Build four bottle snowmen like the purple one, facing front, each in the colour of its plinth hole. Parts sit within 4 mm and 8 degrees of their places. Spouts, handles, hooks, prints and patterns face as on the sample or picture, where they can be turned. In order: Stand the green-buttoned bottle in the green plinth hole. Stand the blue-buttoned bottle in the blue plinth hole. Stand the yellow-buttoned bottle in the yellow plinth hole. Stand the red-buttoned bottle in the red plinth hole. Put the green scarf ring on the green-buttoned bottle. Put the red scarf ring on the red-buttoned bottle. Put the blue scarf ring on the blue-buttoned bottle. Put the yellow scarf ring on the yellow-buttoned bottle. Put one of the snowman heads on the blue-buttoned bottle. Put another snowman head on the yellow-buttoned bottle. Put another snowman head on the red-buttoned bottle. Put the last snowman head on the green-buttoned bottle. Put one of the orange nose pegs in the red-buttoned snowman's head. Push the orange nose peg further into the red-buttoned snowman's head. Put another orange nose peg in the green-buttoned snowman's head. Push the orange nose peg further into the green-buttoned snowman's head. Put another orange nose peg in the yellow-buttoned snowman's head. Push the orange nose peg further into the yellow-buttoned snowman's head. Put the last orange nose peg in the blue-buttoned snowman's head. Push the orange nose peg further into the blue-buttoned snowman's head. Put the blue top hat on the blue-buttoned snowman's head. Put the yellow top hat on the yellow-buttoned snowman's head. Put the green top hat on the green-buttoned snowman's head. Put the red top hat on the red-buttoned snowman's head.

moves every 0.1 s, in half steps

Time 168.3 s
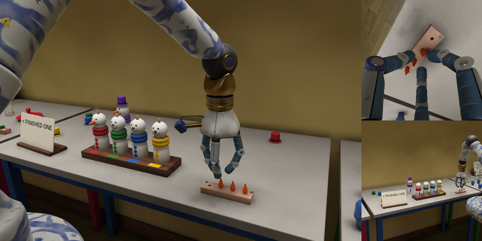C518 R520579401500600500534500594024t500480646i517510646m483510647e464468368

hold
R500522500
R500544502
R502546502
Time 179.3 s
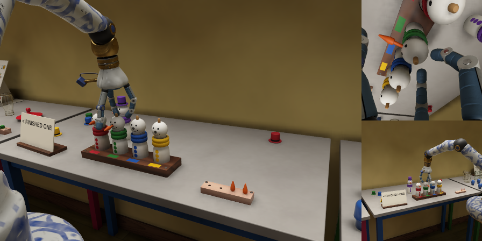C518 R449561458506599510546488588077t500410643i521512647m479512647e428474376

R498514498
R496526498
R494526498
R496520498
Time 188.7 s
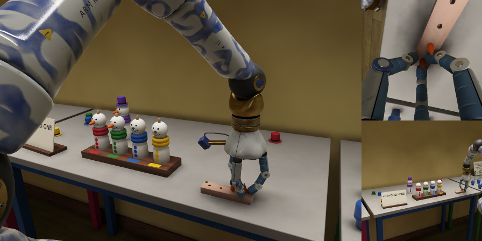C518 R533589395500600500557500582012t500487647i512507647m487507647e481476357

Rt500505500i496497500m504498500
Rt500505500i496497500m500500499
Rt500501500i499499500m501499500
Rt500505497i493496496m508495496
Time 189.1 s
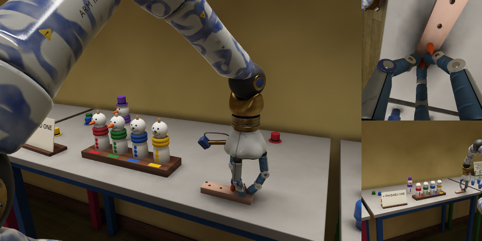C518 R533589395500600500557500582009t500490647i511506647m488507647e481476357

Rt500508495i488494493m514492493
Rt500509495i488493493
hold
Ri488494493
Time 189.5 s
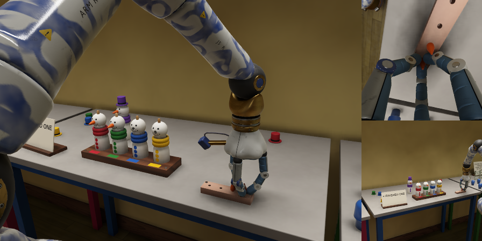C518 R533589395500600500557500582006t500491646i510505647m489506647e481476357

R500500500m512494493
hold
hold
R500494500
R500484500
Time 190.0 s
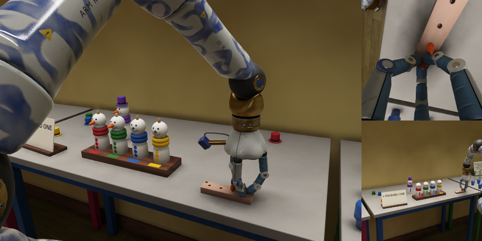C518 R533588395500600500557500582006t500491646i510505647m489506646e481475357

R500478498
R500474498
R500474500
R500478502
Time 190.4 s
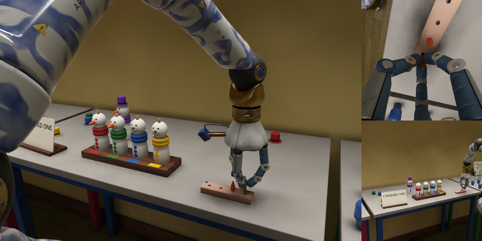C518 R533583395500600500557500582006t500491646i510505647m489506646e480473355

R500486500
hold
hold
hold
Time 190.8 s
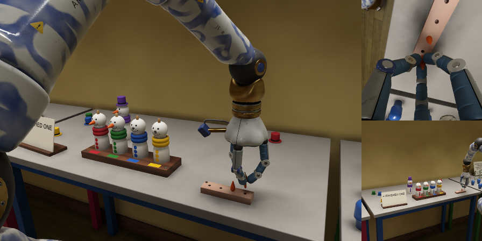C518 R533581395500600500557500582006t500491646i510505647m489506646e480472355

R491480489
R479464481504500496500
R459468493515500485500
R443484514524500476500
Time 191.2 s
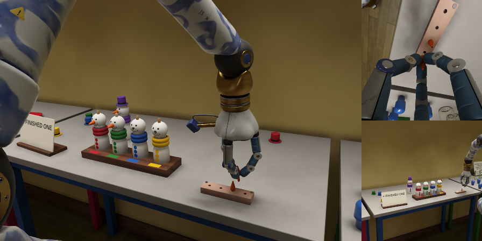C518 R527576393508599508557489582006t500491646i510505647m489506646e474465349

R440502534528502472500
R445518550532502468500
R450524558534500468500i487494492m513494493
R450520556536500468500t500510495i485494491m514493492
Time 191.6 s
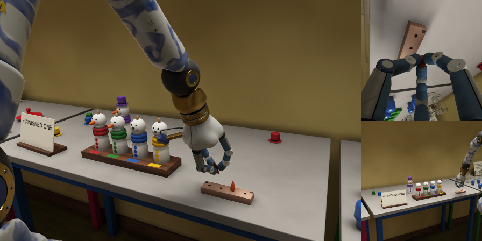C518 R516579405531590531551457575006t500491646i510505646m489506647e463460347

R449512552538500467500t500511494i484493490m516492491
R447506548538498469500i483492490m517491490
R445498542540498471500
R442490536540496471500
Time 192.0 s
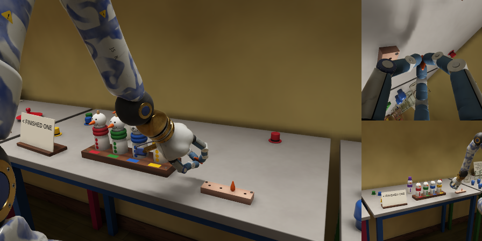C518 R505579415549569554537428558005t500491646i509506646m489506646e457462350

R440482530542494473500
R437476524542492475500
R435472516542488475500
R431470511543486477500
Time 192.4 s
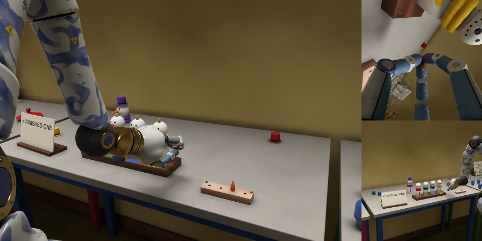C518 R491573420555539574519408535005t500491646i509506646m489506646e448468356

R428468505541486479500
R430470501541486479500
R434478500537484483500
R444488502533484488500
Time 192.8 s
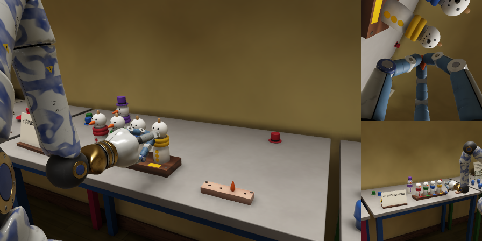C518 R476566421549510587504400509005t500491646i509506646m489506646e437478362

R467502510523488490500
R487516517512494493500
R499514512506498498500t500509495i485494491m515493492
Rt500507496i488495493m512495493
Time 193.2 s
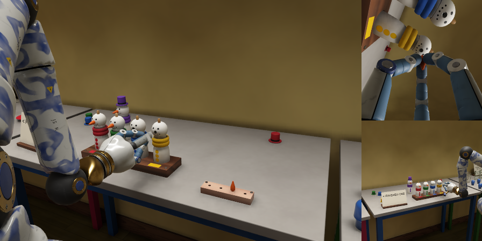C518 R473568423546500589500400500006t500491646i509506646m489506647e434487366

hold
hold
R507500508
R511500513498498500500
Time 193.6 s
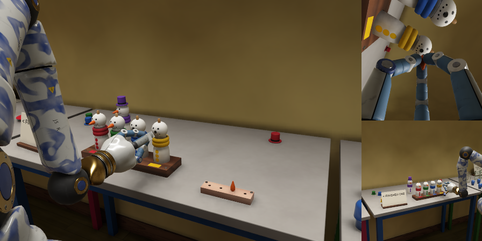C518 R474568424545500589500400500006t500491646i510506646m489506646e434487367

R511502515
R509502513
R507500512
R505498510498500502500
